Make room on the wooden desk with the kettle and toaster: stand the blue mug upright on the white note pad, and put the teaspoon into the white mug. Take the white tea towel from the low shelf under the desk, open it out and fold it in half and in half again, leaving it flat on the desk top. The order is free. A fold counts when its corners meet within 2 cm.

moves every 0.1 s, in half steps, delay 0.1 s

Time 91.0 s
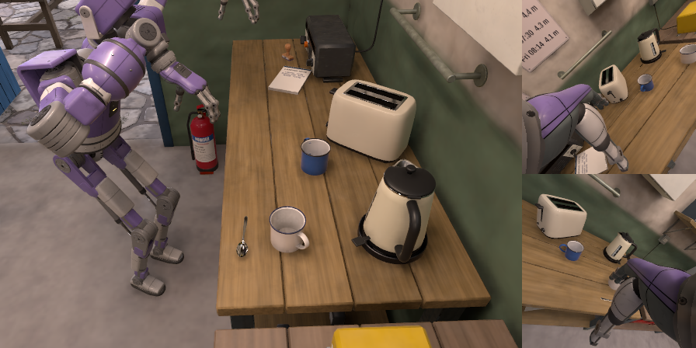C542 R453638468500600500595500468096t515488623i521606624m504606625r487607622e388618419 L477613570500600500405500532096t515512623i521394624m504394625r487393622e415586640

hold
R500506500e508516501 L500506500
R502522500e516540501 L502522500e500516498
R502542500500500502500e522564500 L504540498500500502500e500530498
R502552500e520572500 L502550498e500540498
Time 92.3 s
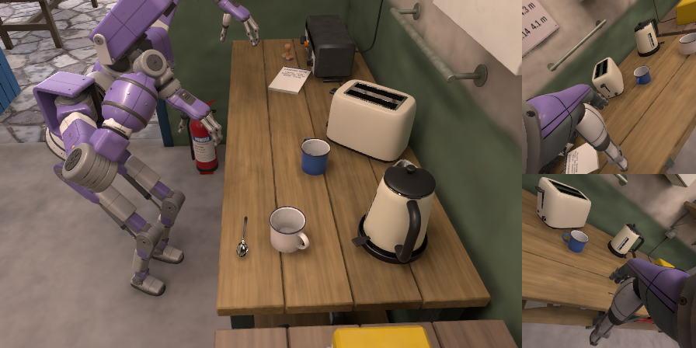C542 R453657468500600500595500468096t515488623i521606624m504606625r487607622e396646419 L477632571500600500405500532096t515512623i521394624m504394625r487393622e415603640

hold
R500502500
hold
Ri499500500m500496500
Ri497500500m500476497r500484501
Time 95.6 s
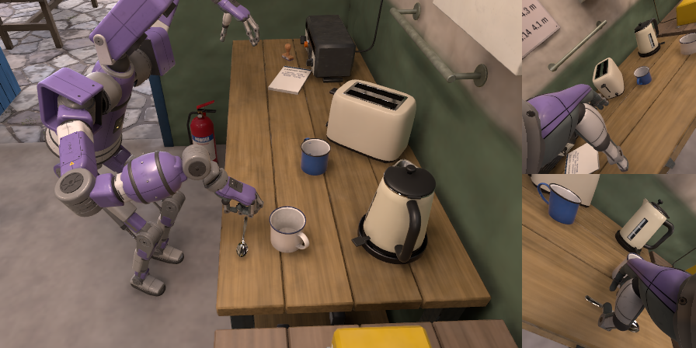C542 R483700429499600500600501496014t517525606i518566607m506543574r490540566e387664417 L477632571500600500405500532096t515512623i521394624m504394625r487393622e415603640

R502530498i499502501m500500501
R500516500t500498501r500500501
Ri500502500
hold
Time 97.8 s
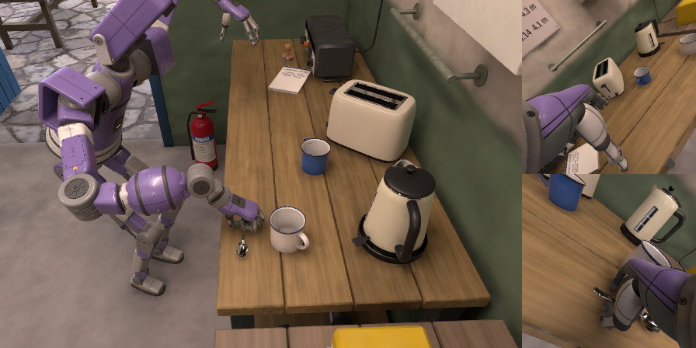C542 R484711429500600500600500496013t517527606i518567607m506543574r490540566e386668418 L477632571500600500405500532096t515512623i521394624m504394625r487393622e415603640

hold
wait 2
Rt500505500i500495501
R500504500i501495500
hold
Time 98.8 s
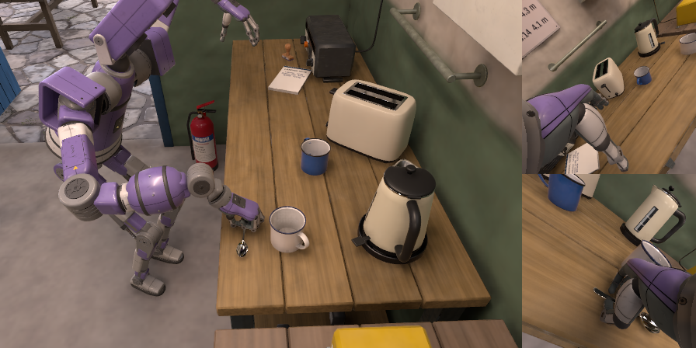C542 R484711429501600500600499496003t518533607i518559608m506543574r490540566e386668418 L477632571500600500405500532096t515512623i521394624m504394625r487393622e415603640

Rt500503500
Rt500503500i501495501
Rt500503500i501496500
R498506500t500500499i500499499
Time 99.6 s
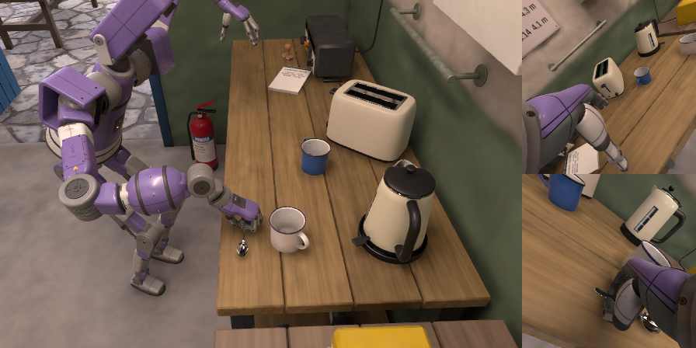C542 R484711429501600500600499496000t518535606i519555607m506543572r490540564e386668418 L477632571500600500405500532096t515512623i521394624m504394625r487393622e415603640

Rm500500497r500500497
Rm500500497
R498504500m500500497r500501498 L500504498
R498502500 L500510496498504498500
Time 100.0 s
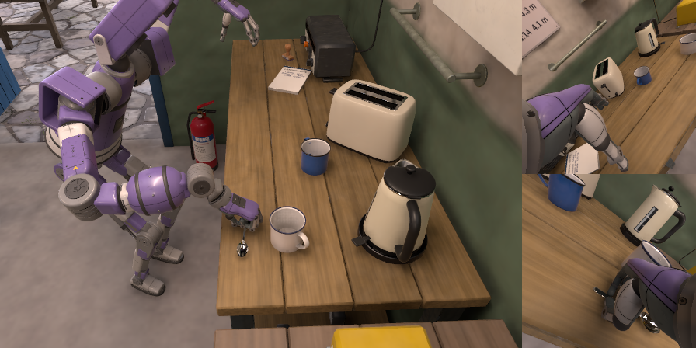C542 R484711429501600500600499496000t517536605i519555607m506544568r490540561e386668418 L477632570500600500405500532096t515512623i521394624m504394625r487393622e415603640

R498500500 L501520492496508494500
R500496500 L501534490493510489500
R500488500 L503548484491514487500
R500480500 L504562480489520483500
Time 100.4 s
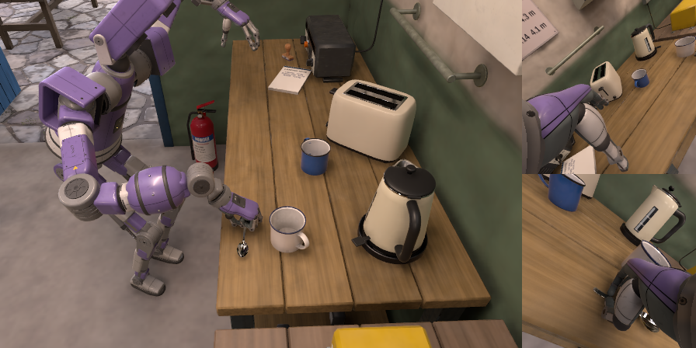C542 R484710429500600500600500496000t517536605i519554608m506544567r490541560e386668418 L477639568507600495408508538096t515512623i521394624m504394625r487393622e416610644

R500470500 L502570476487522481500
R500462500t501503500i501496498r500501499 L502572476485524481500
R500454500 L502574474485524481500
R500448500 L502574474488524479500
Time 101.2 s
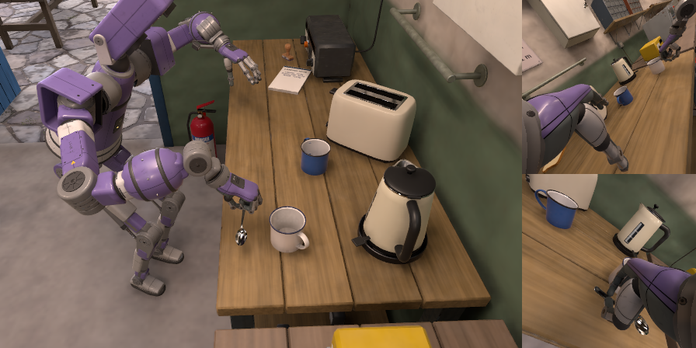C542 R484692429500600500600500496000t518536607i519554608m506544567r490542559e388662417 L479667557527592473431539561096t515512623i521394624m504394625r487393622e424653652

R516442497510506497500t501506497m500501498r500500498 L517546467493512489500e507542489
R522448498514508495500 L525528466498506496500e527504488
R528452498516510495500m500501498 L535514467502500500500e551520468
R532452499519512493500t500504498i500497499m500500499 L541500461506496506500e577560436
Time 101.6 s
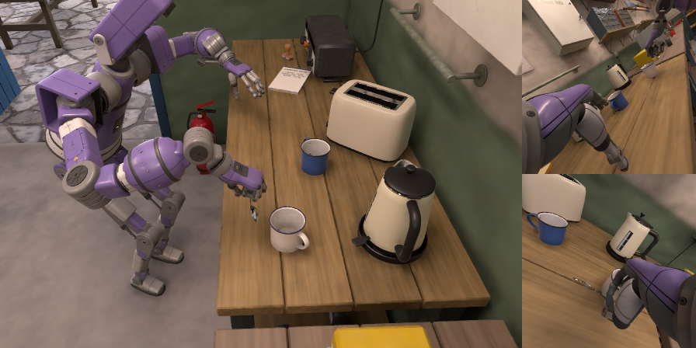C542 R489679429504599511599498490000t518539605i520551606m506545565r490542557e393658419 L485675550530589467437545564096t515512623i521394624m504394625r487393622e429667648

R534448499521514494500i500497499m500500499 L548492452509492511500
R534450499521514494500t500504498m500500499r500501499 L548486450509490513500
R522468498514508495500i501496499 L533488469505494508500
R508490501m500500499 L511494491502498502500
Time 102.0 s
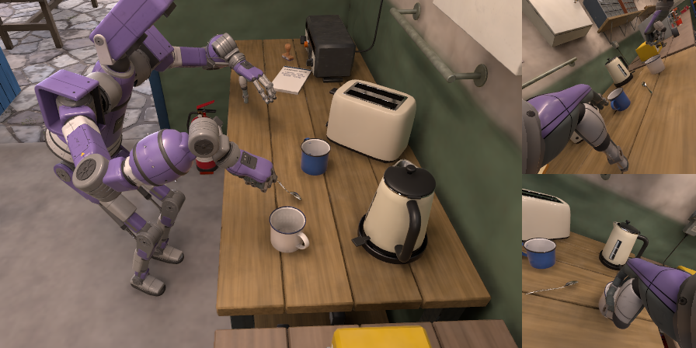C542 R496670429509597523598496481000t518539605i520550606m506545564r490543557e398655421 L493674541525593473431537563096t515512623i521394624m504394625r487393622e444676634

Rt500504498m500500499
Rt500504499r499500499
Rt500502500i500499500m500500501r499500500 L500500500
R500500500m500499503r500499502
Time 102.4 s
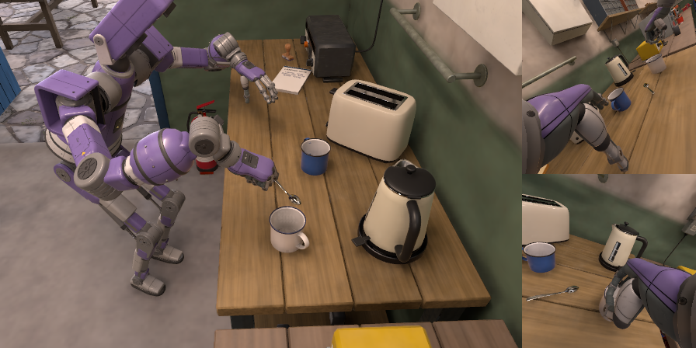C542 R496670429509597524598495481000t518539606i520550607m506545563r489543556e399655421 L493673541525593474431536563096t515512623i521394624m504394625r487393622e446676631

Rt500502499m500499504r500499503 L500500500
R502498506504500498500r501499503
R507498515510502497500i500499499m500500502r500499502
R512494527516504495500r500499502e498500500
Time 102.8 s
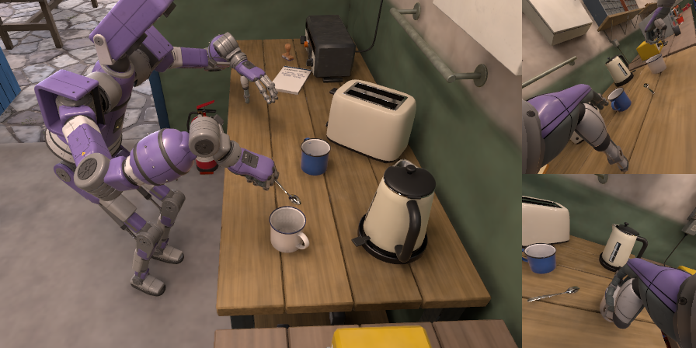C542 R497669431511596527598495480000t518539606i520550608m506544567r490542559e399655421 L493673541525593474431536563096t515512623i521394624m504394625r487393622e446676631

R517490539525504492500m500500501
R522486550535506489500e500502500
R525482562545508490500e498502500
R524474570553510490500e500504500
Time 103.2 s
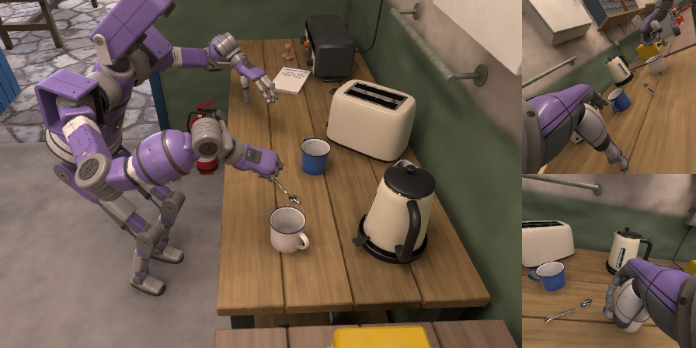C542 R501666442518586547597494475000t518539606i520551607m506544568r490541560e399655421 L493673541525593474431536563096t515512623i521394624m504394625r487393622e446676631

R524466578563512491500e504512502
R524456582575514494500e500512502
R522448582587514497500e500506500
R520442574594516504500e498506500
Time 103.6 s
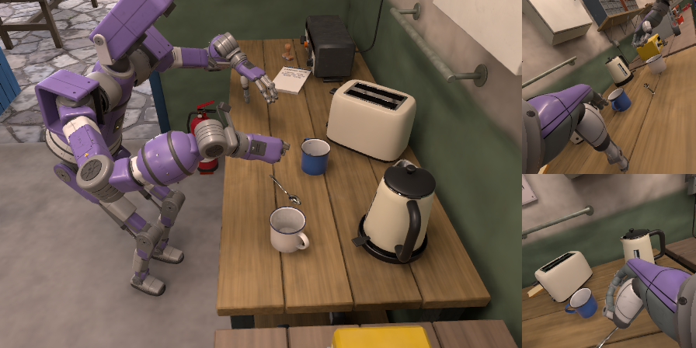C542 R506656460527552581594505465000t518539606i520551607m506544568r490541560e400657422 L493673541525593474431536563096t515512623i521394624m504394625r487393622e446676631

R519436564604516508500e500512502
R518436548611516515500e500514502
R520440530620516524500e500514502
R521448508628518530500e500514502
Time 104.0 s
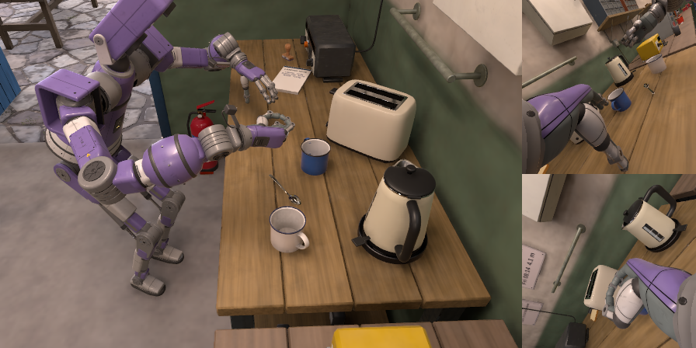C542 R511640471537482591587542473000t518539606i520551607m506544568r490541560e400659422 L493673541525593474431536563096t515512623i521394624m504394625r487393622e446676631

R525462486631518537500e500514502
R529486466639518543500e500514502
R530514450645520548500
R531548438646524550500
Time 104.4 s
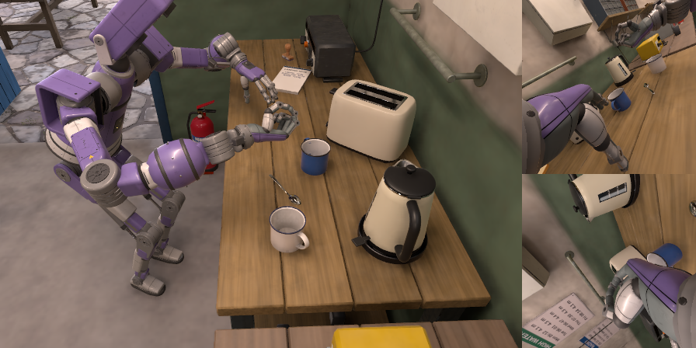C542 R518635463561430536568570521000t518539606i520551607m506544568r490541560e400661423 L493673541525593474431536563096t515512623i521394624m504394625r487393622e446676631

R526582432646528552500
R518616431648532556500e502514504
R503636432642540556500e500508502
R493634437630548551500e506504504
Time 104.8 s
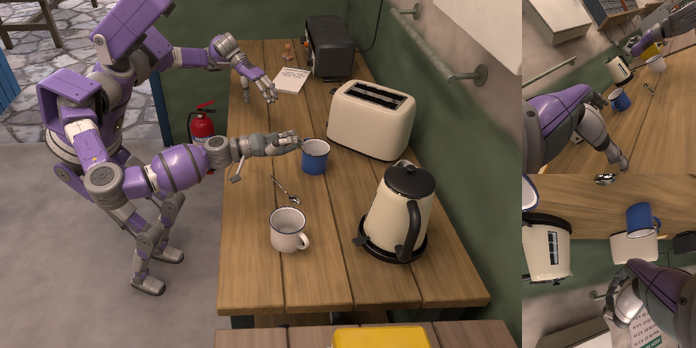C542 R522658445582465454557542571000t518539606i520551607m506544568r490541560e400664423 L493673541525593474431536563096t515512623i521394624m504394625r487393622e446676631

R488610447607550545500e517498509
R490580455589546541500
R491554465575540538500
R490538479567534536500
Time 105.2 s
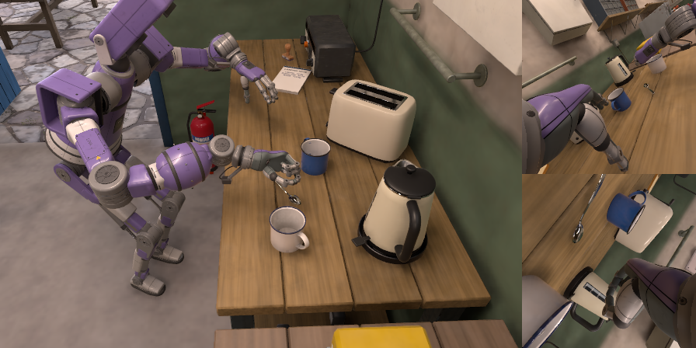C542 R519679434562529427573513567000t518539606i520551607m506544568r490541560e404663425 L493673541525593474431536563096t515512623i521394624m504394625r487393622e446676631

R486528497563528535500
R481526513561524537500
R478518528557518535500
R475512538554512532500
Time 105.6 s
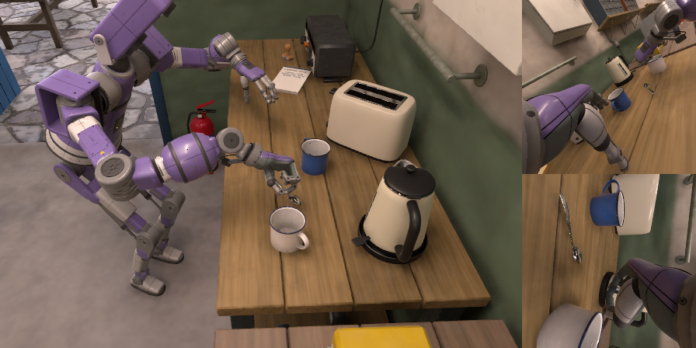C542 R514686437537571440582505557000t518539606i520551607m506544568r490541560e408660428 L493673541525593474431536563096t515512623i521394624m504394625r487393622e446676631

R474504546552508532500
R474496548548504530500
R476490552544500528500
R476486550540498525500
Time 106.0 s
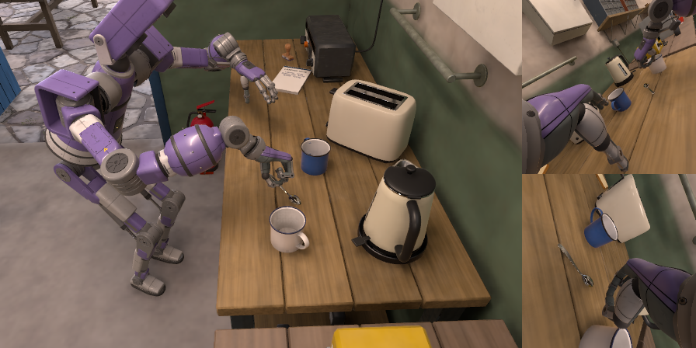C542 R508686448518593468583503555000t518539606i520551607m506544568r490541560e412658430 L493673541525593474431536563096t515512623i521394624m504394625r487393622e446676631

R476484548536496521500
R479482542531496519500
R481482535525496516500e506486504
R483482531521496512500e506486502
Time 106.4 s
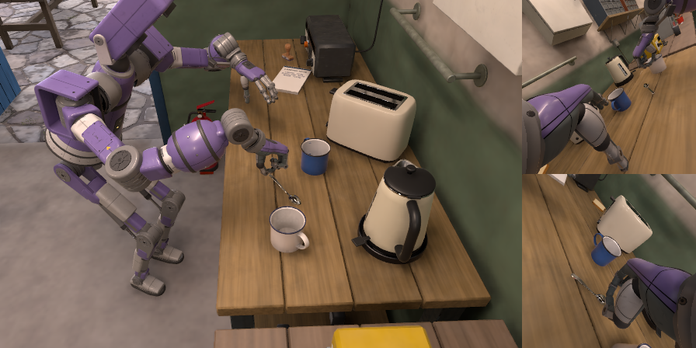C542 R503683458505599491581501558000t518539606i520551607m506544568r490541560e414656432 L493673541525593474431536563096t515512623i521394624m504394625r487393622e446676631

R488486521515496509500
R493490515511498507500
R495494508
R498498502502500500500
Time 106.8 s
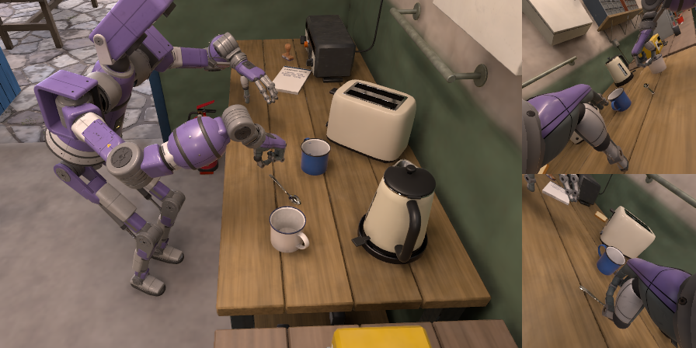C542 R501681462500600499580500560000t518539606i520551607m506544568r490541560e415655432 L493673541525593474431536563096t515512623i521394624m504394625r487393622e446676631

hold
hold
R506508500t500501499i500500499
R512518503t500497499i499504500m500500502r500500502
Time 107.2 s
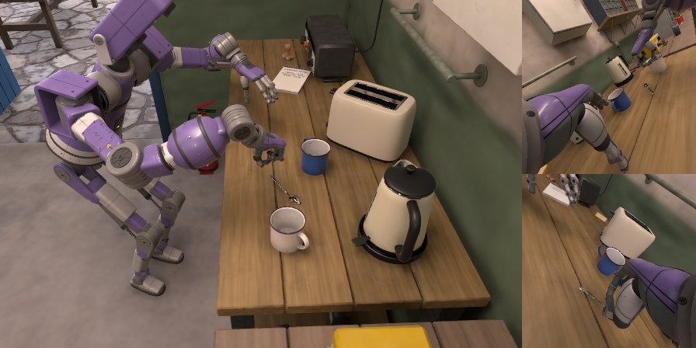C542 R501681462500600500580500560000t518539606i520551607m506544568r490541560e414655432 L493673541525593474431536563096t515512623i521394624m504394625r487393622e446676631

R524534506t500491501i499512501m500500505r500499504
R531548509t500489501i498515501m500500506r500499505
R539558509t500490501
R539558509500500500500t500495500
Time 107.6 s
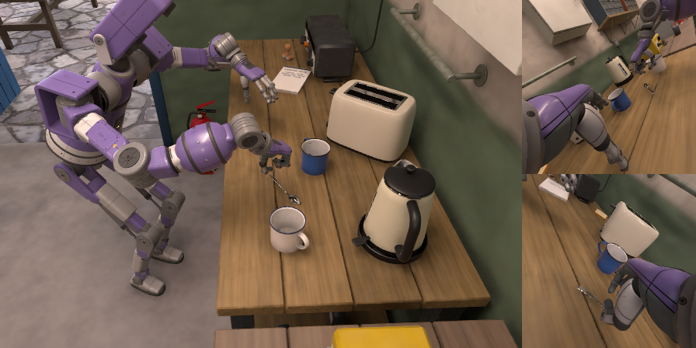C542 R506689463500600500580500560009t517530607i519563608m506544573r490540565e417658435 L493673541525593474431536563096t515512623i521394624m504394625r487393622e446676631

R534558507i499502500
R526558506
R516550503500500500500
R506544500
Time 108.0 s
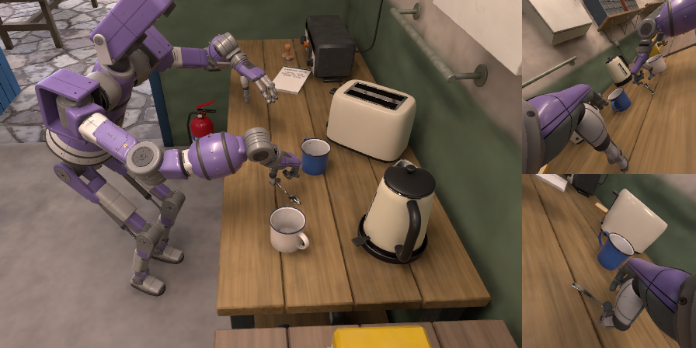C542 R512701464500600500580500560014t518527607i517567608m506544574r490540566e422662442 L493673541525593474431536563096t515512623i521394624m504394625r487393622e446676631

R502530500
R500520500
R500510500
hold
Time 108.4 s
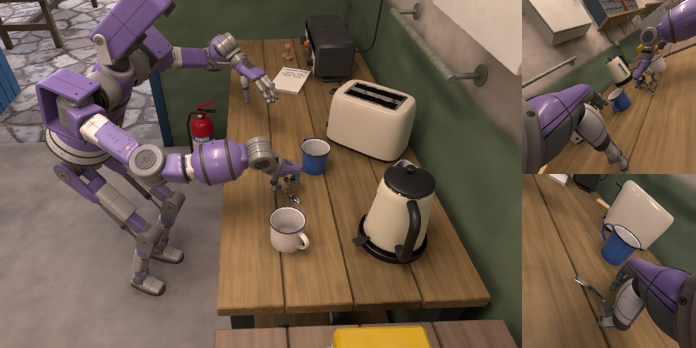C542 R513707464499600500580500560014t518527607i517567608m506544574r490540566e423665444 L493673541525593474431536563096t515512623i521394624m504394625r487393622e446676631

hold
hold
R502506498
R502512496
R504518494
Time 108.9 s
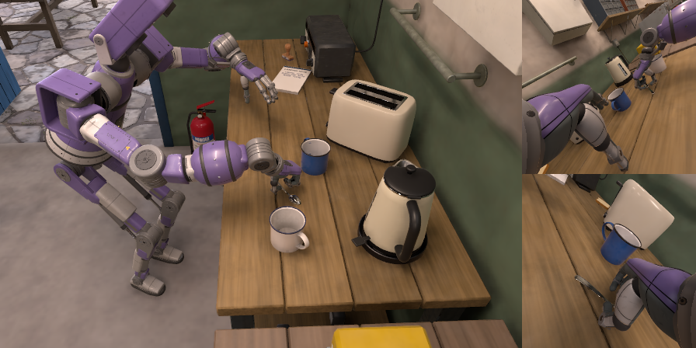C542 R513708464500600500580500560014t518527607i517567608m506544574r490540566e423666444 L493673541525593474431536563096t515512623i521394624m504394625r487393622e446676631

R504520494500500498500
R502516496
R500510498
hold
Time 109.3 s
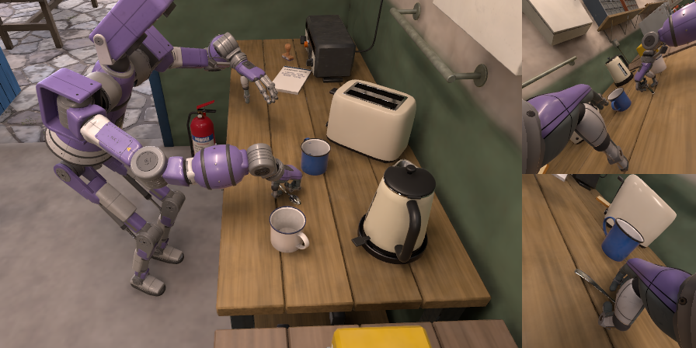C542 R514711463500600500580499560014t518527607i517567608m506544574r490540566e423667444 L493673541525593474431536563096t515512623i521394624m504394625r487393622e446676631

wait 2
Rt500505500i501495500
hold
Ri500495500
Rt500502500i500495500
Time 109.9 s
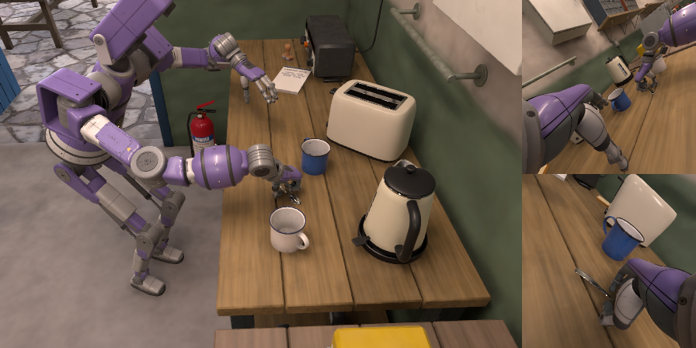C542 R514711463500600500580499560009t518530607i518563608m506544574r490540566e423667445 L493673541525593474431536563096t515512623i521394624m504394625r487393622e446676631

Rt500501500i500495500
Rt500502500i501495500
Rt500503500i501495500
Rt500504500i501495500
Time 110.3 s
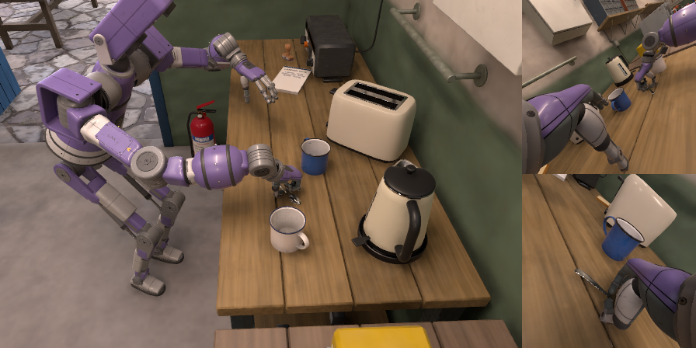C542 R514711463500600500580499560003t518533607i519557608m506544574r490540566e423667445 L493673541525593474431536563096t515512623i521394624m504394625r487393622e446676631

Ri500495500
Rt500503499i500496499
Rt500499499i500498499
R500502500t500502498i501496497m500500499r500500499
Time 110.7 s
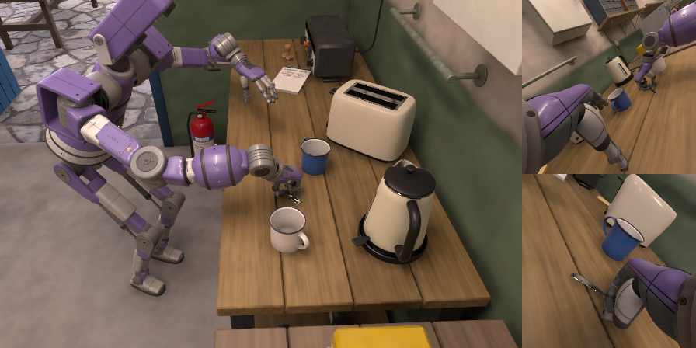C542 R514711463500600500580499560000t518536607i519553609m506544574r490540566e423667445 L493673541525593474431536563096t515512623i521394624m504394625r487393622e446676631

Rt500503498m500500497r500500497
R500504500t501505498i501495497
R500504500t501506497i501494497m500500497r500500497
Rm500500497r500500497
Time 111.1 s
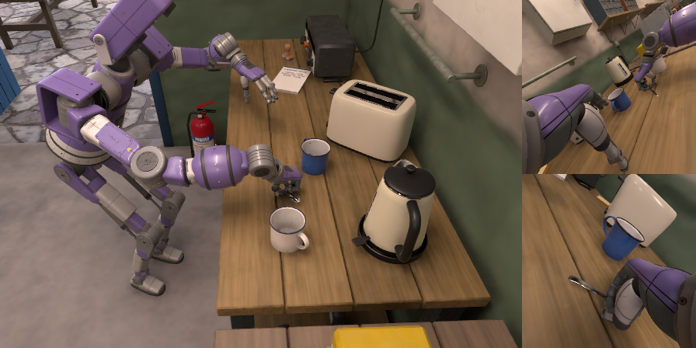C542 R514711463501600500580499560000t518536606i519552608m506544571r490540563e423668445 L493673541525593474431536563096t515512623i521394624m504394625r487393622e446676631

R500506500t501507496i502493496m500500497
Rt501508496m500500497r500501497
R500504500i501493496m500500497r500501497
hold
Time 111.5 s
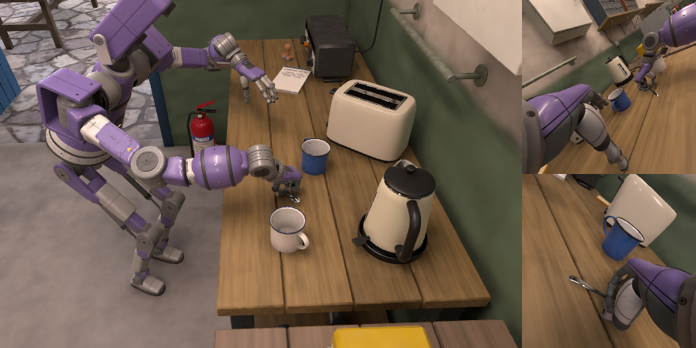C542 R514711463501600500580499560000t518536606i522552607m506544568r490540560e423668445 L493673541525593474431536563096t515512623i521394624m504394625r487393622e446676631

Rm500500497r500501498
hold
hold
R500500500m500501498r500501499
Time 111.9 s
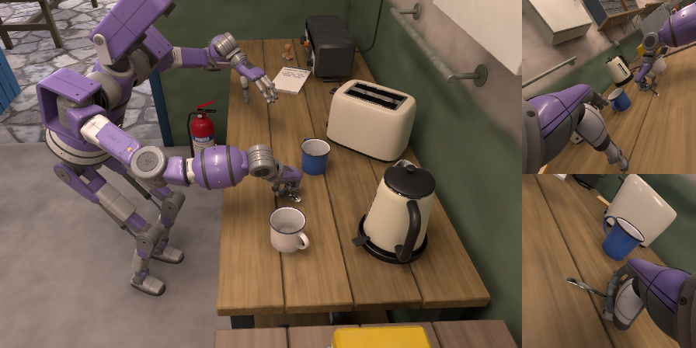C542 R514711463501600500580499560000t517536606i521552608m507544564r490542557e423668445 L493673541525593474431536563096t515512623i521394624m504394625r487393622e446676631

R500498500
R500494500
R500486500
R500480500
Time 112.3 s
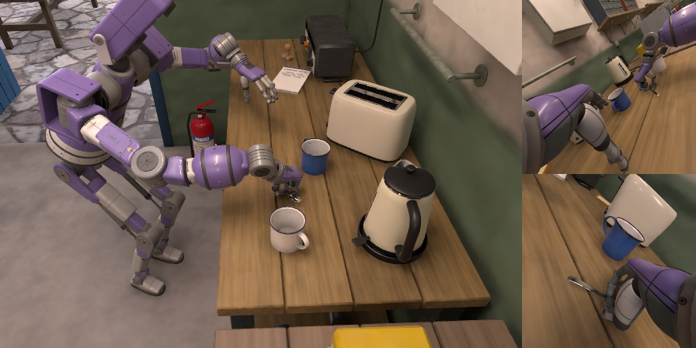C542 R514711463500600500580500560000t517536606i521552608m506545563r490543556e423667445 L493673541525593474431536563096t515512623i521394624m504394625r487393622e446676631

R500478500
R500476500
R500474500
R500478500
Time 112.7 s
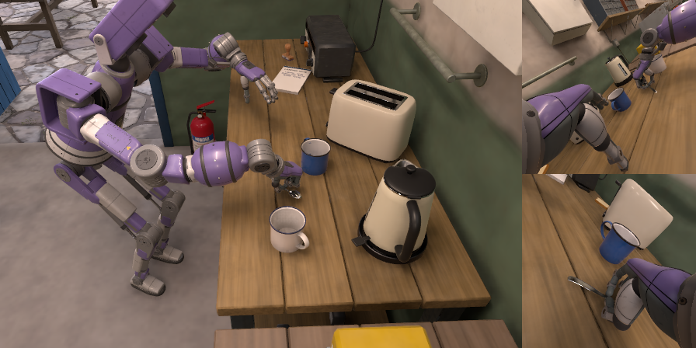C542 R514707463500600500580500560000t517536606i521552608m506545563r490543556e423665444 L493673541525593474431536563096t515512623i521394624m504394625r487393622e446676631

R500484500t502508496
hold
hold
R500500500
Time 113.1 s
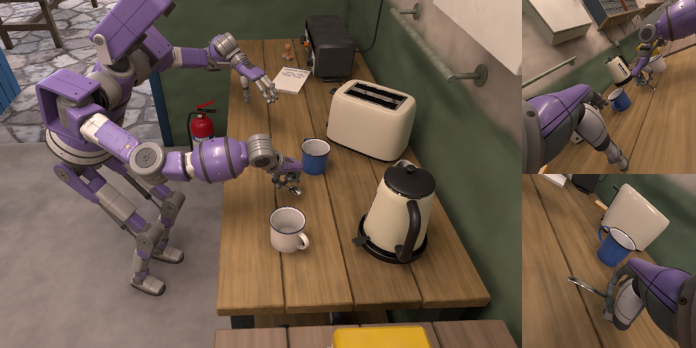C542 R514703463501600500580499560000t518536606i521552608m506545563r490543556e423664444 L493673541525593474431536563096t515512623i521394624m504394625r487393622e446676631

hold
R500498500
R500492498502502500500
R500482494506504500500
R499468488512508499500
R499454484518510499500t503508495
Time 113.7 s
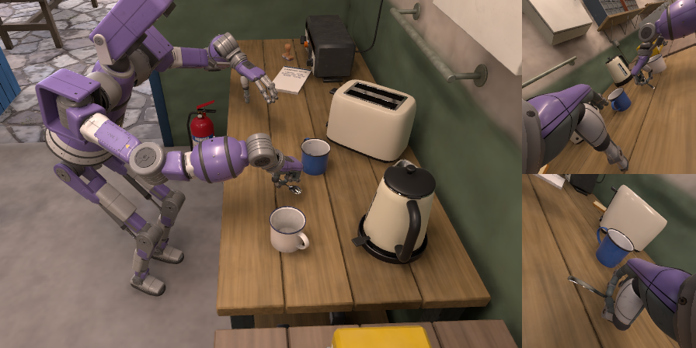C542 R514701463500600503581498558000t518536606i521552608m506545563r490543556e423663443 L493673541525593474431536563096t515512623i521394624m504394625r487393622e446676631

R500442480522514500500
R500436480526516500500
R500438478526516500500
R500442474526516500500
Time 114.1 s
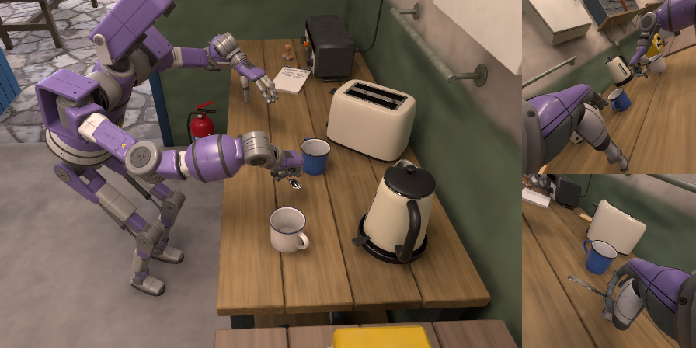C542 R514689459502598520587489548000t518536606i521552608m506545563r490543556e422660441 L493673541525593474431536563096t515512623i521394624m504394625r487393622e446676631

R498448470528518500500
R499460468528518498500
R499470466528518498500
R499476464526516500500
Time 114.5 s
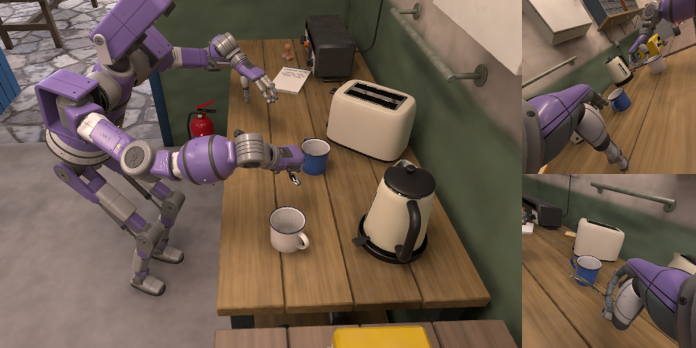C542 R514679455505593536591481536000t519537605i521552608m506545563r490543556e420658439 L493673541525593474431536563096t515512623i521394624m504394625r487393622e446676631

R499478464526516500500
R499478466528518498500
R497478464528518498500t501505499i499491494
R497478464526516500500
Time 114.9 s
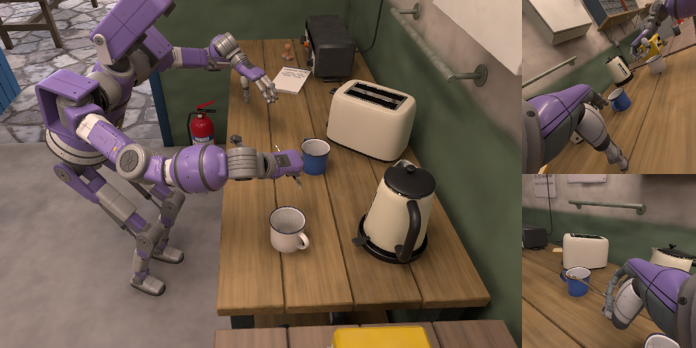C542 R514673447513583554595474518000t520538604i521552608m506545563r490543556e417659436 L493673541525593474431536563096t515512623i521394624m504394625r487393622e446676631

R499480464528518500500e487498485
R499484464528518500500
R497488462526518498500
R497494462526516498500
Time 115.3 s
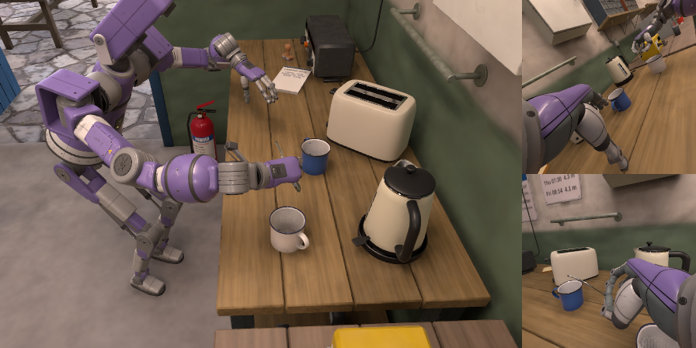C542 R514669440520571568596472500000t520538605i523551609m506545563r490543556e415660433 L493673541525593474431536563096t515512623i521394624m504394625r487393622e446676631

R497502460528518500500
R497506458528518500500
R497508460528518498500
R499506460526518498500t501506498i498491493
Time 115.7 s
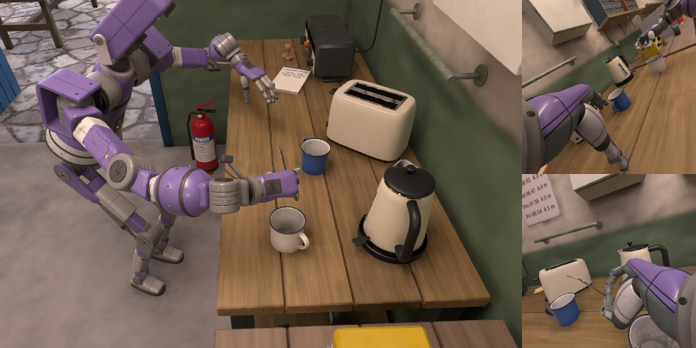C542 R513668432530556577595473483000t520538605i523551609m506545563r490543556e412663432 L493673541525593474431536563096t515512623i521394624m504394625r487393622e446676631

R499506464524516500500
R499504468522514500500
R498504478516510499500i500492494
R499502486510506499500
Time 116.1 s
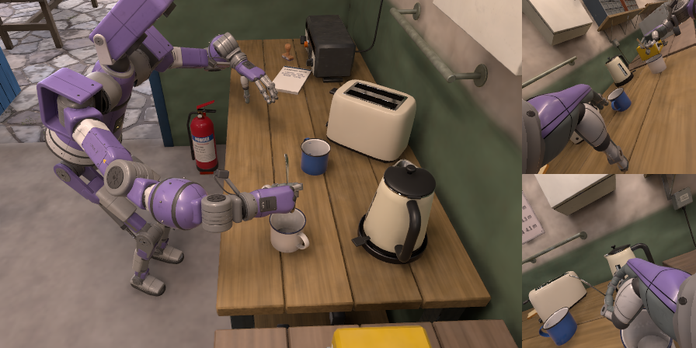C542 R513669425539542582592477468000t520538605i520551609m506545563r490543556e410666431 L493673541525593474431536563096t515512623i521394624m504394625r487393622e446676631

hold
R500500500
hold
hold
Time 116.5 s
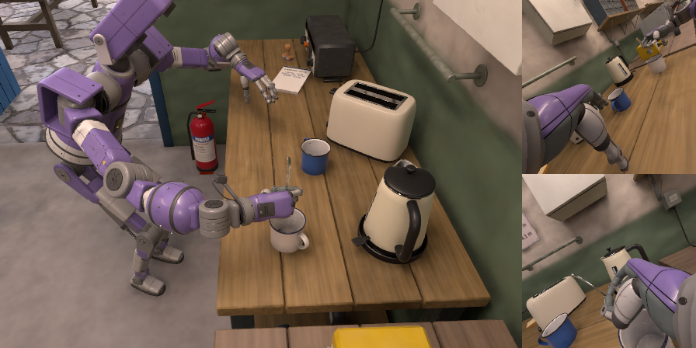C542 R513669423541540582591477466000t520538605i520551609m506545563r490543556e410667431 L493673541525593474431536563096t515512623i521394624m504394625r487393622e446676631

R500506500
R500512498
R500524496
R500532494
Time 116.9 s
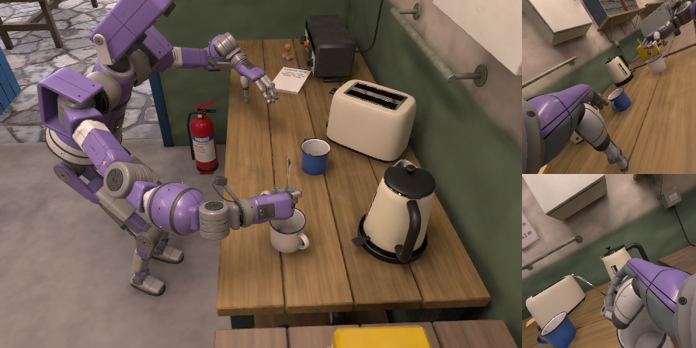C542 R513672423541540582591477466000t520538605i520551609m506545563r490543556e411667431 L493673541525593474431536563096t515512623i521394624m504394625r487393622e446676631

R500540494t501505499
R500542494
R500538494
R500534494
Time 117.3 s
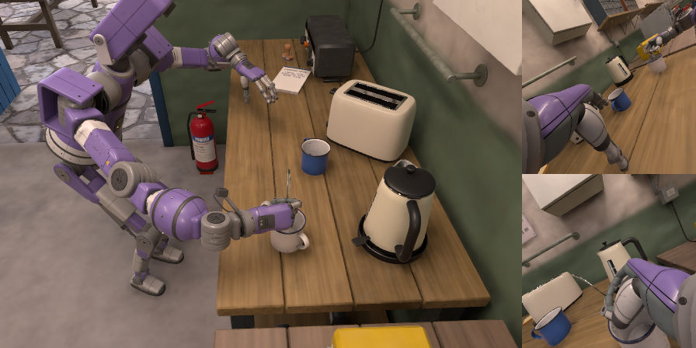C542 R513680422541540582591477466000t519538605i520551609m506545563r490543556e413667434 L493673541525593474431536563096t515512623i521394624m504394625r487393622e446676631

R500526498
R500520500
R500514500500500502500
R500508500
